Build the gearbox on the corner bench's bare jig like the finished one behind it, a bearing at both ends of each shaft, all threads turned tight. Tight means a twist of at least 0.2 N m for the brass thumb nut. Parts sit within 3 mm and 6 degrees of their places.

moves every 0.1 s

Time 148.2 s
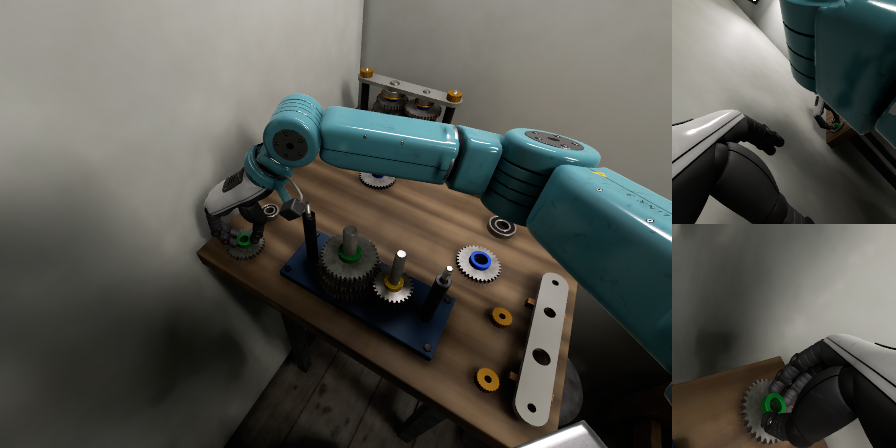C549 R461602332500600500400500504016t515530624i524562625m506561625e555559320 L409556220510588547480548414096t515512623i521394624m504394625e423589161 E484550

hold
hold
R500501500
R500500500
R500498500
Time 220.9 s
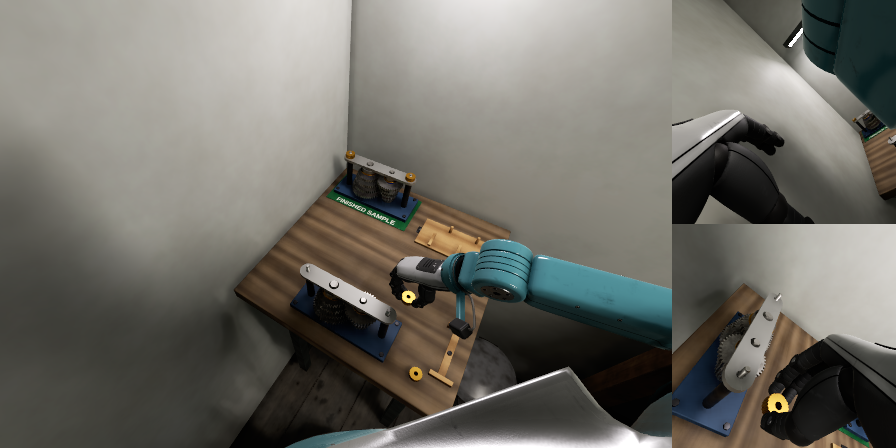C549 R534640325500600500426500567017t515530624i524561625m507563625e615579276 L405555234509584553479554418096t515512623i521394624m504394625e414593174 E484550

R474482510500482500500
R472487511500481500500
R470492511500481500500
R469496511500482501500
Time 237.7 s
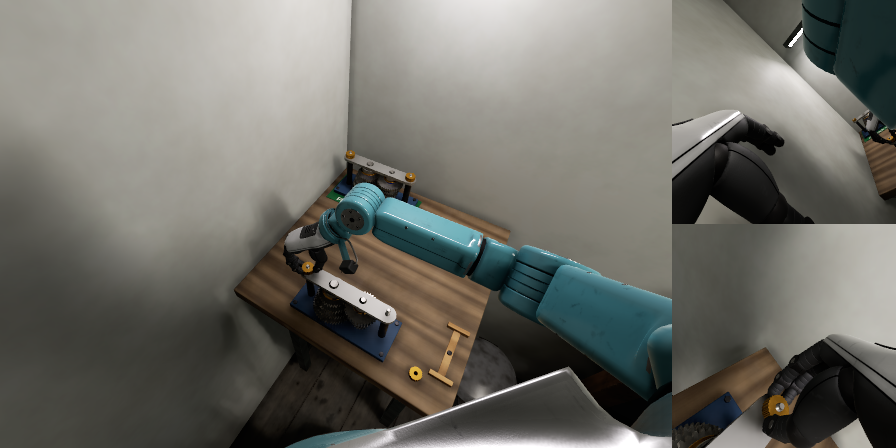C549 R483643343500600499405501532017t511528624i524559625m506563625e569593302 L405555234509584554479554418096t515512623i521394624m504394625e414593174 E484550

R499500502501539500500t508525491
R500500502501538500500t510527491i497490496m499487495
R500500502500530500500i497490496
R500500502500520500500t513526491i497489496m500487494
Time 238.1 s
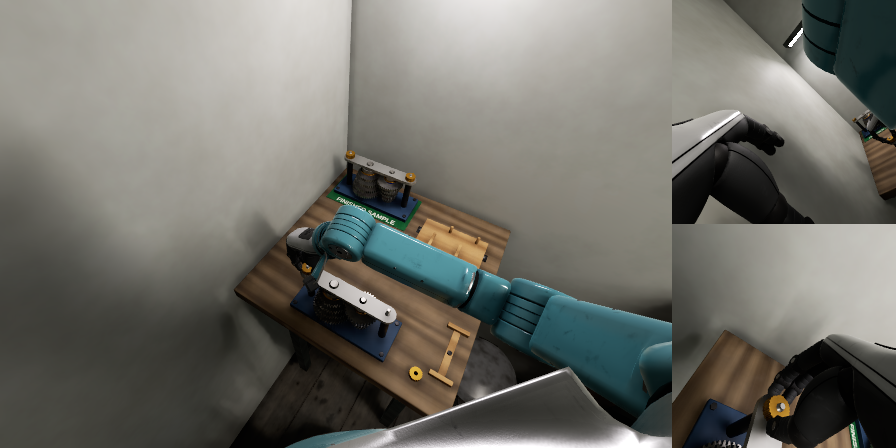C549 R483643344500600499433500574017t508529624i524559625m506562625e565600294 L405555234509584554480554418096t515512623i521394624m504394625e414593174 E484550

R500500502500515500500
R500500501500513500500
R500500500500497500500t515527490
hold
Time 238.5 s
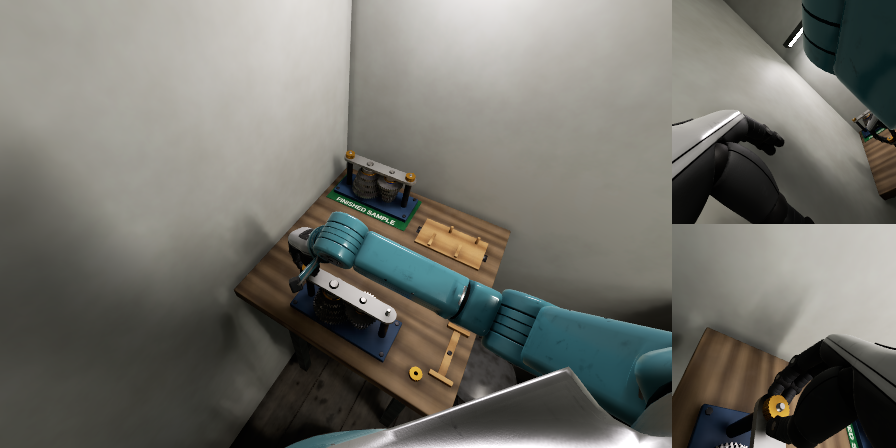C549 R483643344499600499445500583017t508528624i524559625m507562625e563602292 L405555234509584553479554418096t515512623i521394624m504394625e414593174 E484550

hold
hold
Rt514527490
Rt510520494i498491497m499491496
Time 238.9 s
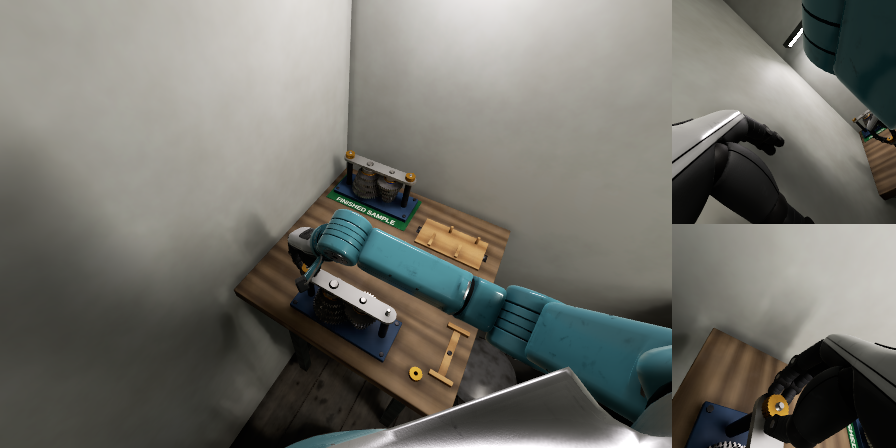C549 R483643344499600499439500579017t511528624i524559625m507562625e564601293 L405555234509584553479554418096t515512623i521394624m504394625e414593174 E484550

Rt503506499i499498499m500497499
R499499500t499500500i500501500m500501500
Rt500499500i500501500m500501500
R500496499500500500500t501499500i500502500m500502500
R502489498500498500500t501498500i500502500m500502500
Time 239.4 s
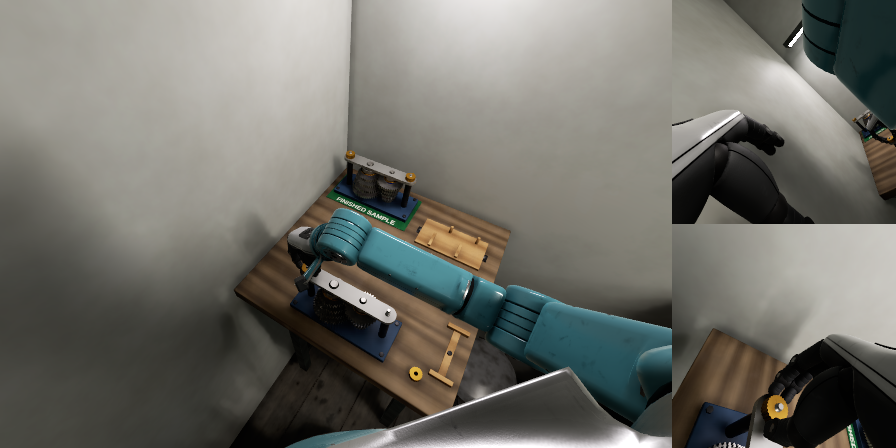C549 R483642344499600499439500579021t509526624i524561625m507564625e564601293 L405555234509584553479554418096t515512623i521394624m504394625e414593174 E484550

R507482495500495500500t502495500i500508500m500506500
R515482488500489500500t503491500i500513500m500511500
R523486482500484500500t504493500
R527492478500482500500
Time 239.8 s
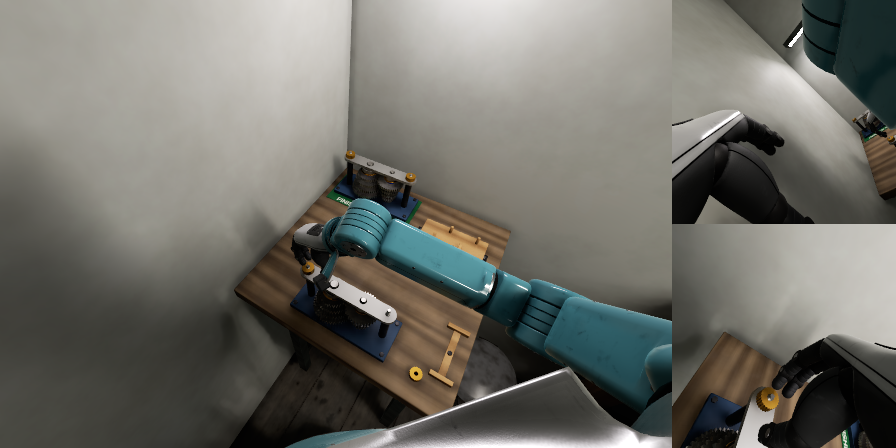C549 R489635339499600500428500569040t513519624i524573625m507574625e573599294 L405555234509584553479554418096t515512623i521394624m504394625e414593174 E484550

R528496477499482500500t502499500m499502500
R528498477499482500500t501500500i500501500
R528499478499482500500
R529499478500482500500
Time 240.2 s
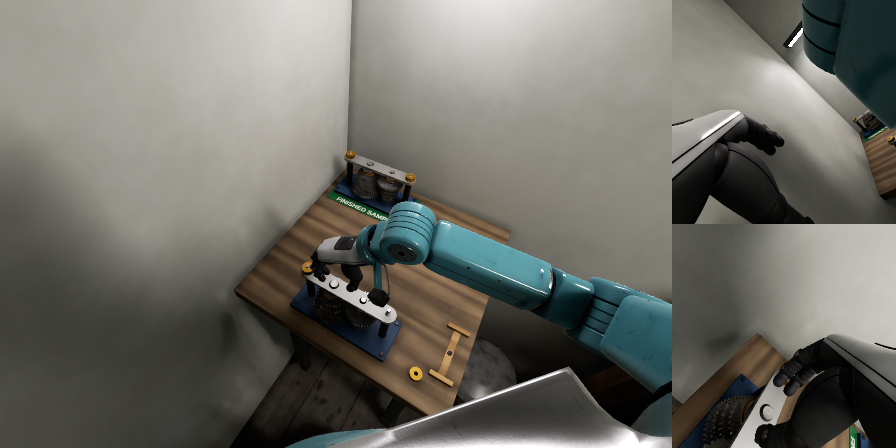C549 R501634329499600500412500548043t515518624i524575625m506576625e589593292 L405555234509584554479554418096t515512623i521394624m504394625e414593174 E484550

R529500477500482499500
R528500477499482499500
R528501477499482500500
R528504478499482500500
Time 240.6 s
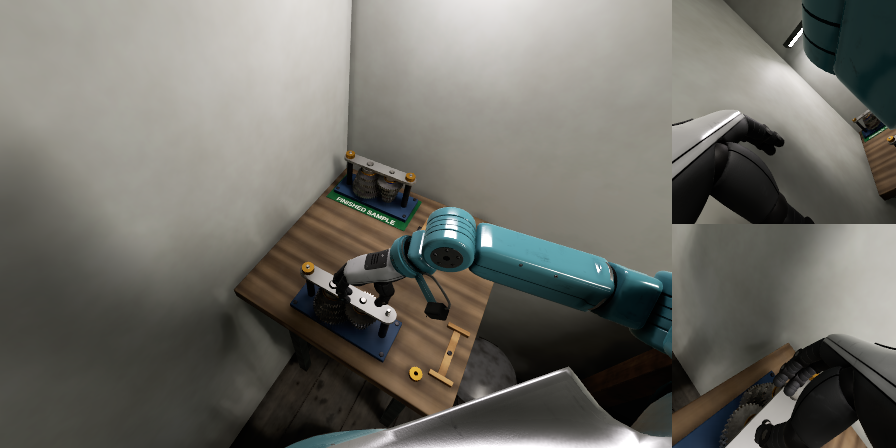C549 R513634319500600500403500523043t515518624i524575625m506576625e604584289 L405555234509584554480554418096t515512623i521394624m504394625e414593174 E484550

R528508479500482500500
R526513479500481500500
R524518480500481500500
R521523483499482500500
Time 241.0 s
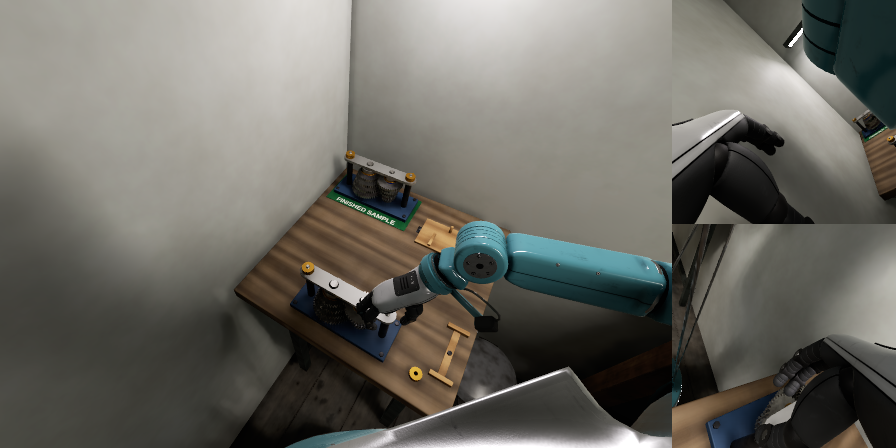C549 R524639310500600500400500495043t515518624i524575625m506576625e612577285 L405555234509584554479554418096t515512623i521394624m504394625e414593174 E484550

R519527485499482500500
R517529487500482500500
R516530487501482500500
R515531487500481500500
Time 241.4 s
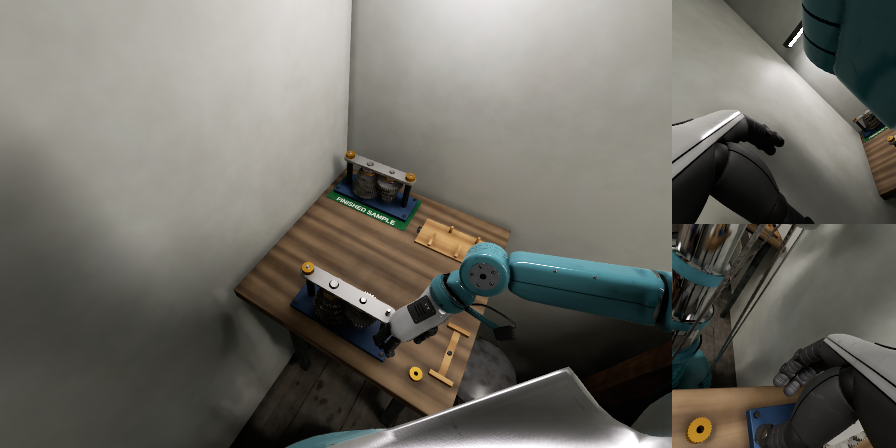C549 R532651304500600500405500470043t515518624i524575625m506576625e613577284 L405555234509584553479554418096t515512623i521394624m504394625e414593174 E484550

R515531488500481499500
R515530489500482499500
R514529489500483500500
R511525492501486500500
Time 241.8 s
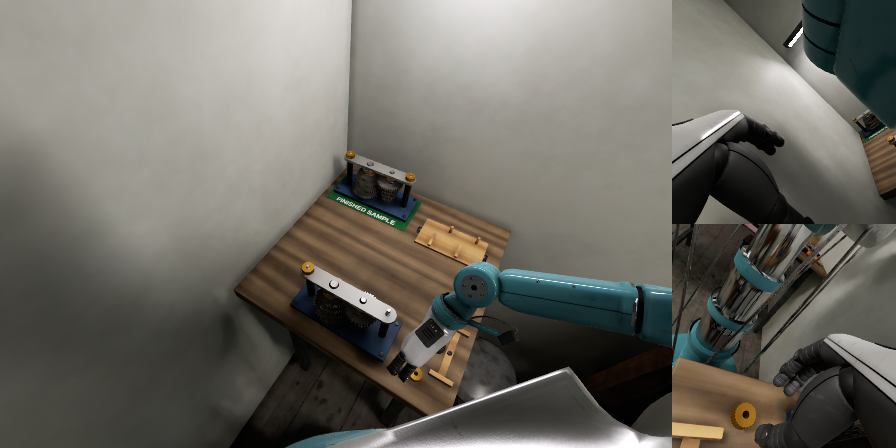C549 R538664299500600499416500446043t515518624i524575625m506576625e610582283 L405555234509584553479554418096t515512623i521394624m504394625e414593174 E484550

R507519494501491500500
R503510497500496500500
hold
R500500501
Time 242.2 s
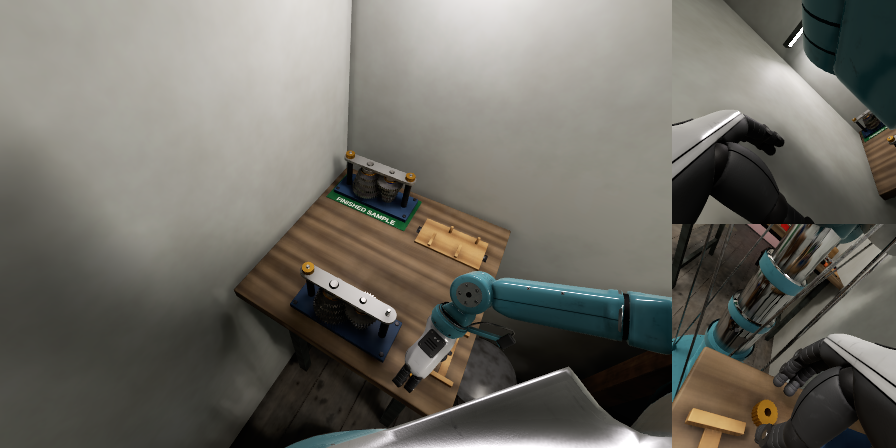C549 R540669298500600500421500439043t515518624i524575625m506576625e608584283 L405555234509584553479554418096t515512623i521394624m504394625e414593174 E484550

hold
R500501501t500503500i500497500m500496500
R500504501t500505500i500495500m500495500
R501508501t500505500m500495500
R501509501t500504500i500495500m500495500
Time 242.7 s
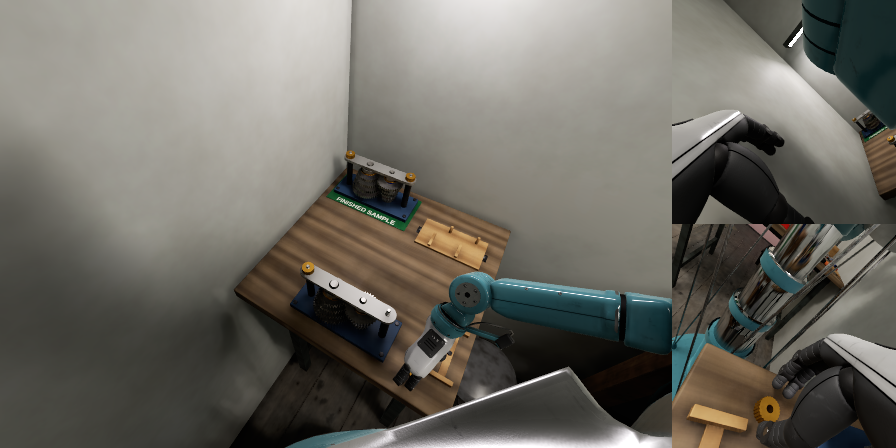C549 R540671298500600500421500439035t515522624i524571625m506572625e607585283 L405555234509584553479554418096t515512623i521394624m504394625e414593174 E484550

R500508501t500504500i500495500m500495500
R500505500t500504500i500495500m500495500
Rt500504500i500495500m500495500
Rt500504500i500495500m500495500
